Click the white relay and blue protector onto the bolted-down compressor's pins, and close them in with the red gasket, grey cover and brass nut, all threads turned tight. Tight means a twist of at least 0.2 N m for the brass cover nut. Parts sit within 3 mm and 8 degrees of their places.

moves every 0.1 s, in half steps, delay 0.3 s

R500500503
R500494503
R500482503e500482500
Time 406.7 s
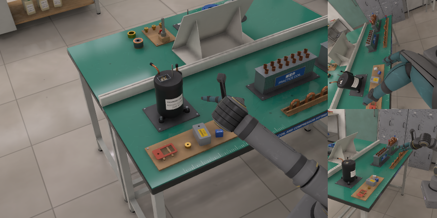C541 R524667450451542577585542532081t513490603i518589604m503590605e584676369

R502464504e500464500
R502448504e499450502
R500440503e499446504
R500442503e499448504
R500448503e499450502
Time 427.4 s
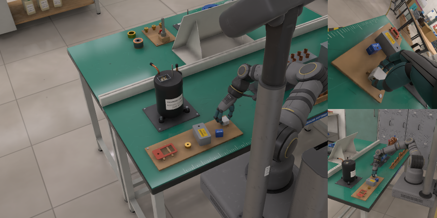C541 R541765534500600501410500456023t513522604i520558605m505557605e603685490

R470498502500580503500
R473510502500574503500
R480522502500558503500
R490532503500536500500
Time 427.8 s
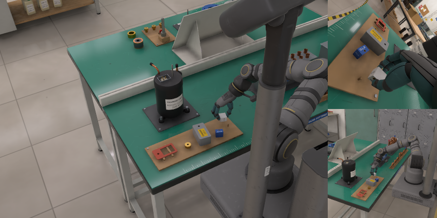C541 R538761535499600501401499487023t513522604i520558605m505557605e606678485

R496532502500518500500t501505499i500498499m500497499
Rt501500500i500499500m500499500
R500508500t500499500i500501500m500501500
Rt500499500i500502500m500502500
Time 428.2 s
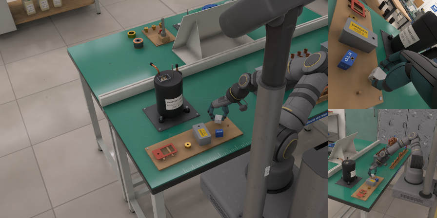C541 R534764535499600502403498525023t513522604i520558605m505557605e603671484

Rt499498500i500503500m500503500
Rt500497500i500503500m500503500
Rt500493500i500506500m500506500
Ri500504500
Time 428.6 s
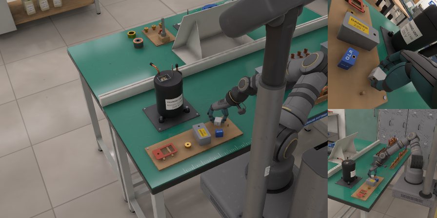C541 R534767535499600502404498528026t513520605i520559605m505559605e603672485

Rt500496500
hold
hold
hold
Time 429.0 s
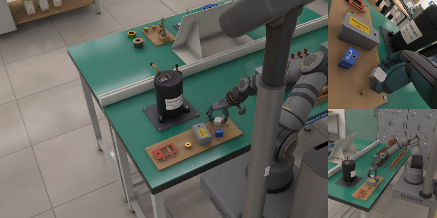C541 R534767535499600502404498528038t513514605i520565605m505565605e603672485

R500484500500498503500t500498500i500502500m500501500
R500470500500492503500
R500468500504472508500m500501500
R500478500507452513500
R502486501514432518500
R504490501517422521500
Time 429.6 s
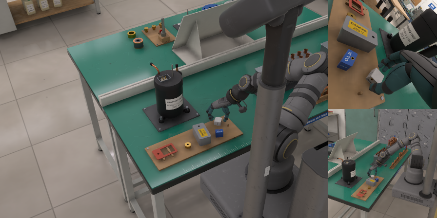C541 R534764535498600502403497525041t513512605i520566605m505566605e604671484

R503490500521416522500
R503492500525414520500
R501492498531414519500e491564521
R501492498532414518500
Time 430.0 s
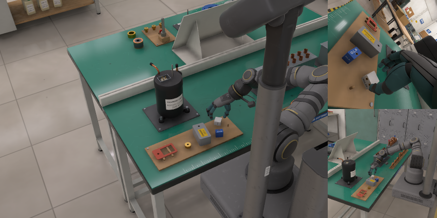C541 R534761535485599506402486483042t513512605i520566605m505566605e610683483

R501492498535416517500
R503494500537420514500
R503492500539428512500
R503490500534440512500
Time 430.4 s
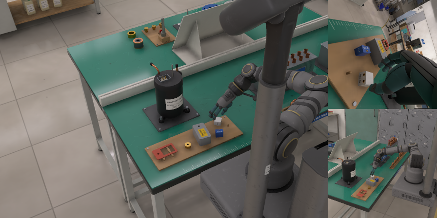C541 R534759535468594512427483433042t513512605i520566605m505566605e609695487

R506486499525458507500
R510484500515476504500
R510488500
hold
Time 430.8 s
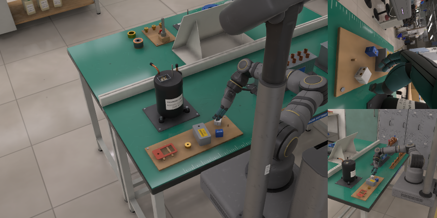C541 R534758535454588515463497407042t513512605i520566605m505566605e605697490

hold
hold
R500514500
R500528500
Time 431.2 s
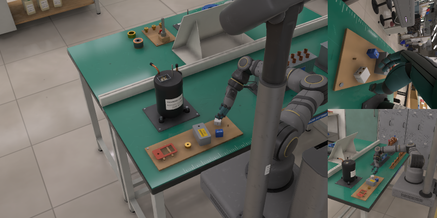C541 R536756535452586516469501405042t513512605i520566605m505566605e606696490

R500538500
R500540500
R500536500
R498532499
R500524500
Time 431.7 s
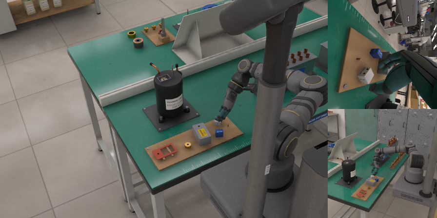C541 R536760535452586516469500405042t513512605i520566605m505566605e605698490

R500518500
hold
hold
hold
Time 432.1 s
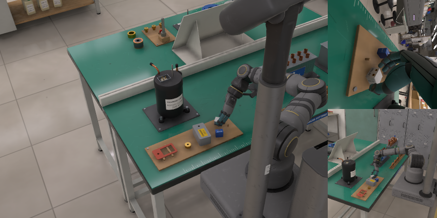C541 R536766535452586516469500405042t513512605i520566605m505566605e604701491

Rt500506500i500495500m500495500
hold
Ri500495500m500495500
Rt500505500i500495500m500495500
Rt500505500i500495500m500495500
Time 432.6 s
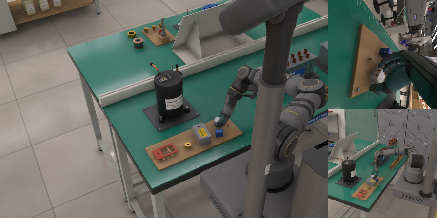C541 R536767535452586516469500405040t513513605i520566605m505565605e604701491

Rt500505500i500495500m500495500
Rt500501500i499500500m500499500
Rt500506499i499499500m500498499
Rt501510497i499497499m500496498
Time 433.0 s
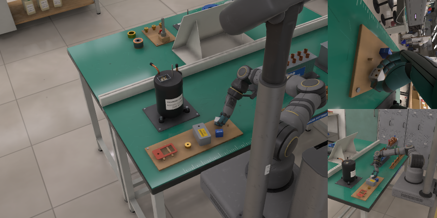C541 R536767535452586516469500405027t513519605i521559605m505559606e604701491

Rt501512497i499495499m500495498
hold
Ri500493498m500494498
Ri500493499
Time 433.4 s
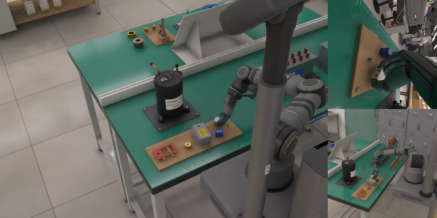C541 R536767535452586516469500405026t513520605i520559605m505558605e604701491

Ri500494499
hold
hold
R499494502489506501500
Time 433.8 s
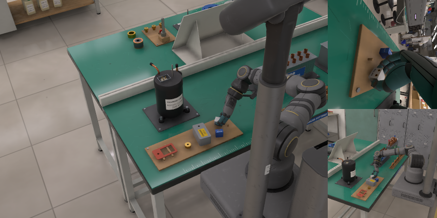C541 R536767535452586516469500405025t513520604i520558605m505558605e604701491

R499490502476514501500
R499488504460524499500
R499490504446534498500
R499490507432542495500
R499490507423548491500
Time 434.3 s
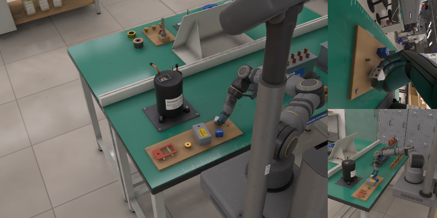C541 R536766535453587511464492407025t513520604i520558605m505558605e604702491

R499492507420550485500
R498492506419550480500e476526511
R498494506420550473500e481522508
R497494508419548467500
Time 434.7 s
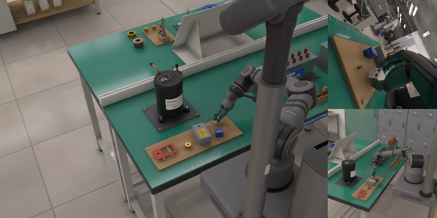C541 R536764535456589485441460430025t513520604i520558605m505558605e599706494

R497496510420546463500
R496500512421544458500
R495502513423542455500
R495504513426538452500
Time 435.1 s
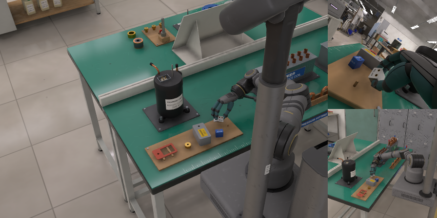C541 R535763535463581455418449476025t513520604i520558605m505558605e595709496

R495508509433532453500
R497512508442526454500
R498520503460518466500
R499526502475510480500t500508498i499496499m500495499
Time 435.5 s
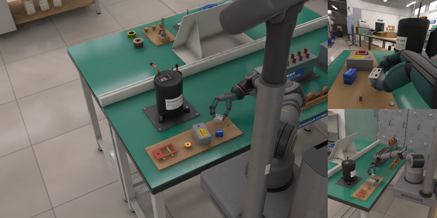C541 R535763537469563429405473518025t513520604i520558605m505558605e590709498

R500522500489504491500t500503500i500499500m500498500
Rt500499500i500501500m500501500
Rt500499500i500502500m500502500
Rt500499500i500502500m500502500
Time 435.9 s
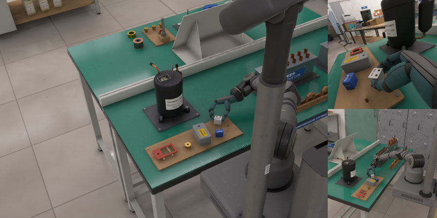C541 R535766537472550418405498531026t513520604i520558605m505558605e586710500

Rt500498500i500503500m500503500
R500500500t500495500i500505500m500505500
Rt500494500i500506500m500506500
hold
hold
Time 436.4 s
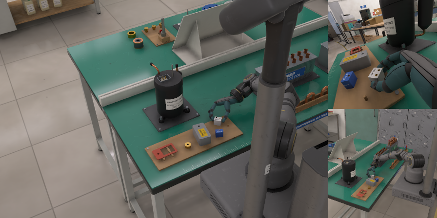C541 R535767537472550418405499531031t513518605i520561606m506561606e585711500

hold
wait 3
R498496499522500492500
R498492496544500483500
R499488492560500479500e581406472
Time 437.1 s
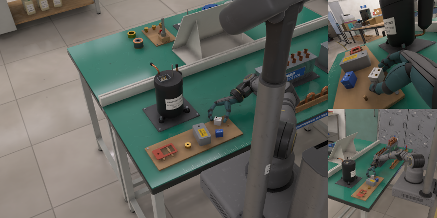C541 R535767537472550418405499531042t513512605i520567605m506567606e585711500

R499488489563500478500e572410463
R496488489564500479500
R496488489564500479500
R496490489563498478500
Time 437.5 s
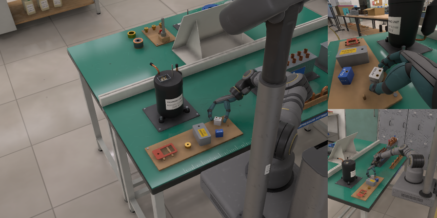C541 R535767537478572434405499531042t513512605i520567605m506567606e593701498

R497492488563498478500
R494494488563500478500
R494494488560500479500
R496496492542500485500
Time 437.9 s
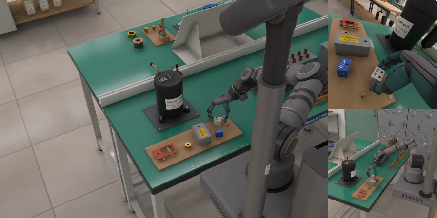C541 R534766536489594467405500530042t513512605i520567605m506567606e603685491

hold
hold
hold
hold
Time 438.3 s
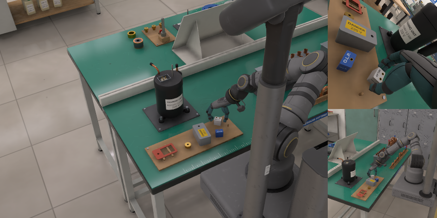C541 R534765535500600499405500530042t513512605i520567605m506567606e603671485

R498500499t500504500i500497500m500497500
Rt500507500i500495500m500494500
Ri500495500
Rt500505500i500494500m500494500
Rt500505500i500494500m500494500
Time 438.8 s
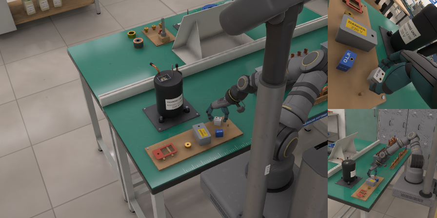C541 R534765535500600500405500530039t513514605i520565606m506565606e602670485

Ri500494500m500494500
Rt500501500i499499500m500499500
Rt500506498i499498499m500498498
Rt501511497i499496499m500496498e515518497
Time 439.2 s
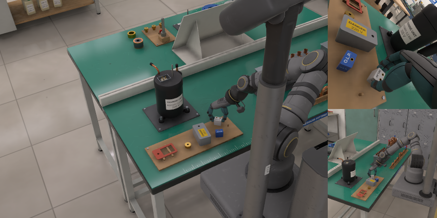C541 R534765535500600500405500530027t513519605i521559606m506559606e602670485

Rt501513497i499495499m500495498e528534494
R499498502t501511498e537548491
Ri500494498m499494498e540556488
Re538564487
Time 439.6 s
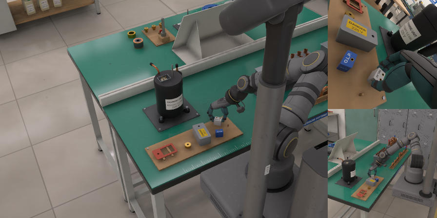C541 R534765535500600500405500530026t513520604i520559606m506558605e603671485

R500500500e538576484
R500500500e539590480
Re532598479
hold
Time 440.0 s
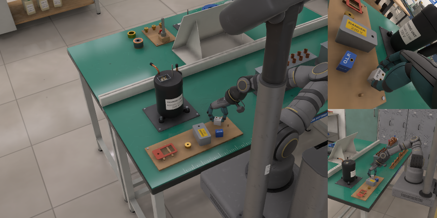C541 R534765535500600500405500530025t513520605i520558605m505558605e610680483

hold
hold
hold
hold
